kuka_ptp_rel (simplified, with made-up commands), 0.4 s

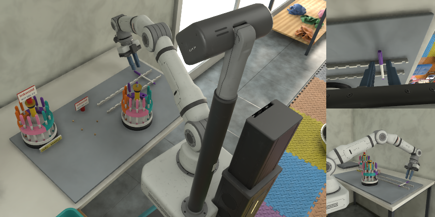R joints 11 59 57 -9 91 -18, 657 -150 62, -46 -7 -88, 16 -99 0, 22. Torso joints 402. Base. Camera -361 610 1033, 51 -49 -70, -64 -76 6

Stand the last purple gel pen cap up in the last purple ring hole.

PTP_REL {A1 -0.03, A2 2.39, A3 0.03, A4 -0.15, A5 -2.09, A6 0.23}
